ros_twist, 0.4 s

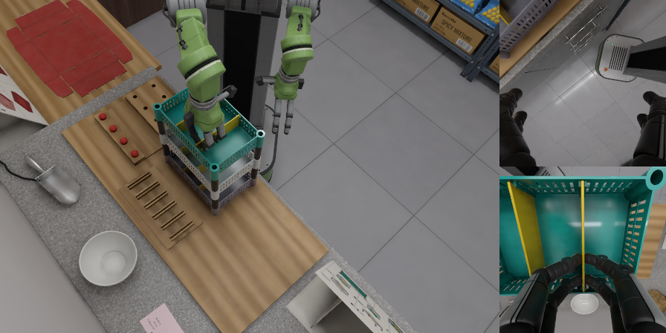R 636 -13 293, 2 1 -100, 65 76 2, 0, tips 19 -6 146, 18 8 146, -18 8 146, -18 -7 146. L 389 167 132, 1 -7 -100, -99 -15 0, 126, tips 18 91 135, 18 -91 135, -18 -92 135, -18 91 135. Base. Camera 1185 105 1184, -48 0 -88, -12 99 6

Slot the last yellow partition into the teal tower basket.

right_twist: {linear: {x: 0.000, y: 0.000, z: 0.000}, angular: {x: 0.00, y: 0.00, z: 0.00}}
right_gripper: {position: 0.011}
right_thumb: {thumb_x: 0.000, thumb_y: -0.020, thumb_z: 0.002}
right_index: {index_x: 0.000, index_y: 0.020, index_z: -0.001}
right_middle: {middle_x: 0.000, middle_y: 0.018, middle_z: 0.002}
right_ring: {ring_x: 0.000, ring_y: -0.019, ring_z: 0.002}
left_twist: {linear: {x: 0.000, y: 0.000, z: 0.001}, angular: {x: 0.00, y: 0.00, z: 0.00}}
left_gripper: {position: 0.126}
left_thumb: {thumb_x: 0.000, thumb_y: 0.000, thumb_z: 0.000}
left_index: {index_x: 0.000, index_y: 0.000, index_z: 0.000}
left_middle: {middle_x: 0.000, middle_y: 0.000, middle_z: 0.000}
left_ring: {ring_x: 0.000, ring_y: 0.000, ring_z: 0.000}
cmd_vel: {linear: {x: 0.000, y: 0.000}, angular: {z: 0.000}}
